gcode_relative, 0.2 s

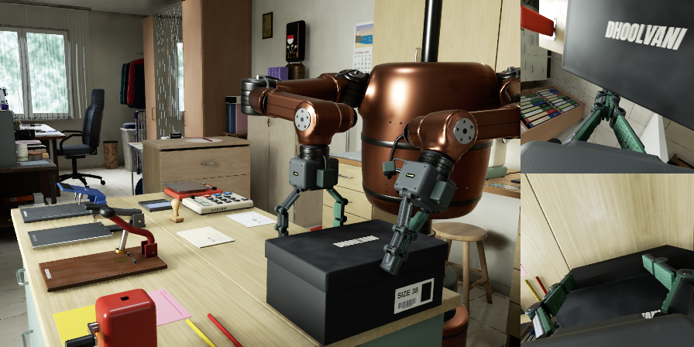R 647 -292 892, -1 0 -100, -70 71 0, 138. L 800 -129 913, 35 -35 -87, -61 62 -50, 0. Camera 1605 -182 1212, -96 -23 -18, -23 97 1

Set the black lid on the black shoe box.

T1 G91 G1 X1.2 Y-0.2 Z-6.9
T2 G91 G1 X-0.2 Y0.1 Z-7.2 A0.0 B0.0 C0.0 S0.3
